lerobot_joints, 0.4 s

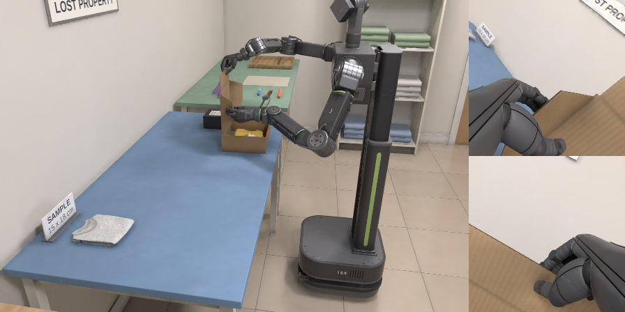R joints 93 29 -84 97 42 -62 80, 641 -11 353, 36 29 -89, 93 2 38, 0, tips 14 32 103, 21 43 104, 6 42 103, -8 36 47, -18 35 43. L joints 16 36 -38 115 141 47 -17, 578 151 223, 79 -61 0, -61 -79 0, 35, tips 13 -16 105, 19 -64 105, 5 -63 105, -8 -34 56, -18 -33 50. Torso joints 755. Base. Camera 227 1909 821, 17 -89 -42, -98 -19 -1
{"right_j1.pos": 93.0, "right_j2.pos": 28.9, "right_j3.pos": -83.7, "right_j4.pos": 96.6, "right_j5.pos": 41.9, "right_j6.pos": -61.9, "right_j7.pos": 79.6, "right_grip.pos": 0, "right_thumb_x.pos": 13.7, "right_thumb_y.pos": 32.4, "right_thumb_z.pos": 103.3, "right_index_x.pos": 20.6, "right_index_y.pos": 43.2, "right_index_z.pos": 104.5, "right_middle_x.pos": 6.2, "right_middle_y.pos": 42.2, "right_middle_z.pos": 103.5, "right_ring_x.pos": -8.4, "right_ring_y.pos": 36.2, "right_ring_z.pos": 47.1, "right_little_x.pos": -18.5, "right_little_y.pos": 35.0, "right_little_z.pos": 42.6, "left_j1.pos": 16.1, "left_j2.pos": 36.2, "left_j3.pos": -38.3, "left_j4.pos": 115.5, "left_j5.pos": 140.8, "left_j6.pos": 47.1, "left_j7.pos": -16.9, "left_grip.pos": 44, "left_thumb_x.pos": 12.6, "left_thumb_y.pos": -15.8, "left_thumb_z.pos": 104.6, "left_index_x.pos": 19.5, "left_index_y.pos": -63.6, "left_index_z.pos": 105.4, "left_middle_x.pos": 5.0, "left_middle_y.pos": -63.5, "left_middle_z.pos": 105.1, "left_ring_x.pos": -8.4, "left_ring_y.pos": -33.8, "left_ring_z.pos": 55.9, "left_little_x.pos": -17.8, "left_little_y.pos": -32.8, "left_little_z.pos": 50.2, "t1.pos": 754.7, "forward.pos": 0.0, "left.pos": 0.0, "turn_left.pos": 0.0}

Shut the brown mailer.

{"right_j1.pos": 89.7, "right_j2.pos": 31.2, "right_j3.pos": -84.8, "right_j4.pos": 103.9, "right_j5.pos": 25.9, "right_j6.pos": -61.8, "right_j7.pos": 87.4, "right_grip.pos": 0, "right_thumb_x.pos": 14.7, "right_thumb_y.pos": 50.4, "right_thumb_z.pos": 95.3, "right_index_x.pos": 17.0, "right_index_y.pos": 32.0, "right_index_z.pos": 99.4, "right_middle_x.pos": 4.8, "right_middle_y.pos": 35.1, "right_middle_z.pos": 99.4, "right_ring_x.pos": -8.4, "right_ring_y.pos": 36.2, "right_ring_z.pos": 47.3, "right_little_x.pos": -18.2, "right_little_y.pos": 35.1, "right_little_z.pos": 42.4, "left_j1.pos": 15.9, "left_j2.pos": 36.0, "left_j3.pos": -38.3, "left_j4.pos": 115.2, "left_j5.pos": 140.4, "left_j6.pos": 46.9, "left_j7.pos": -16.6, "left_grip.pos": 44, "left_thumb_x.pos": 12.0, "left_thumb_y.pos": -15.1, "left_thumb_z.pos": 104.5, "left_index_x.pos": 19.5, "left_index_y.pos": -62.7, "left_index_z.pos": 104.7, "left_middle_x.pos": 5.0, "left_middle_y.pos": -63.3, "left_middle_z.pos": 105.0, "left_ring_x.pos": -8.4, "left_ring_y.pos": -33.8, "left_ring_z.pos": 55.2, "left_little_x.pos": -17.4, "left_little_y.pos": -32.9, "left_little_z.pos": 50.0, "t1.pos": 756.6, "forward.pos": -0.1, "left.pos": -0.1, "turn_left.pos": 0.0}
